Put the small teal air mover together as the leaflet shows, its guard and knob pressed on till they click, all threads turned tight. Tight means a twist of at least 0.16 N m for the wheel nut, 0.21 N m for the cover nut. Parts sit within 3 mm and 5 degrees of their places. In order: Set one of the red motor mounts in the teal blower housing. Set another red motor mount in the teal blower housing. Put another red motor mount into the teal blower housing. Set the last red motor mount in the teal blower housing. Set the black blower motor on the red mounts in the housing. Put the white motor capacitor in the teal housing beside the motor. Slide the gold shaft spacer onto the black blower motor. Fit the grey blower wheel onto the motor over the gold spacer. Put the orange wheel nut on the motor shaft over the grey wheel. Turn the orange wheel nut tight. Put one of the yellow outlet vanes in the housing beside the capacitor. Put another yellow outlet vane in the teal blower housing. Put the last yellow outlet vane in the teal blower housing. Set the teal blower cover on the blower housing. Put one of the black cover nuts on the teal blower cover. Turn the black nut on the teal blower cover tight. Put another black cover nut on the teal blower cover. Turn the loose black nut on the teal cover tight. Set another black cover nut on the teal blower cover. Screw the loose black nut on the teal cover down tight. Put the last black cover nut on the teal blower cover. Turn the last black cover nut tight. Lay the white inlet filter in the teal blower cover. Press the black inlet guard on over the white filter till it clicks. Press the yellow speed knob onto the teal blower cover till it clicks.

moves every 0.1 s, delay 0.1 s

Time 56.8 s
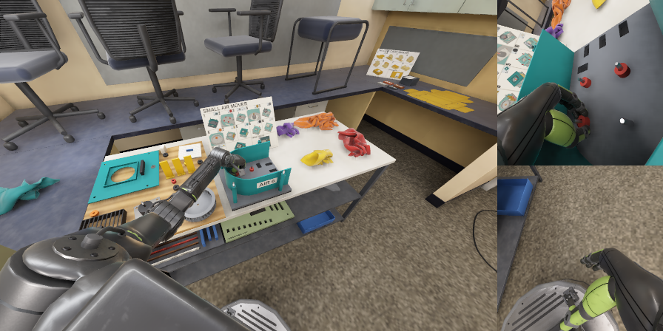C544 R569732229443569544582553521096t515488623i521606624m504606625r487607622l472604602e552623172 L482658401487598511437501422014t515469624i523441625m506438625r490457556l478458551e438613311 E525544

Lt500504500i500495500m500496500
Lt500506500i500490500m500493500r500501502l500501501
Lt500507500i500488501m500494500r500500504l501503503
Lt500507500i500488501r500501505l500501504
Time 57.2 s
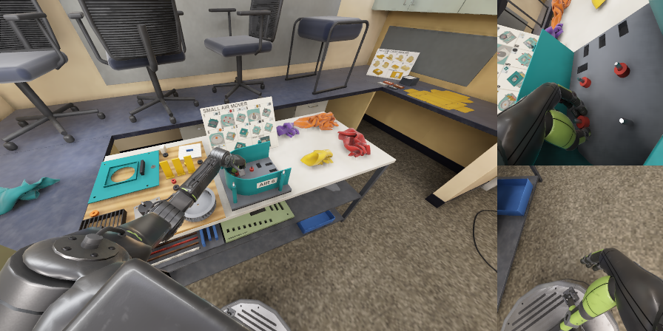C544 R569732230443569544582553521096t515488623i521606624m504606625r487607622l472604602e552623172 L482658401487598511437500422021t515472624i523438624m506434625r490457556l478458551e438613311 E525544

Li500490501r500501503l500501503
L500495500t501500500r500503504l500501506
L500485500i501495501r500502504
L500471501i501501501
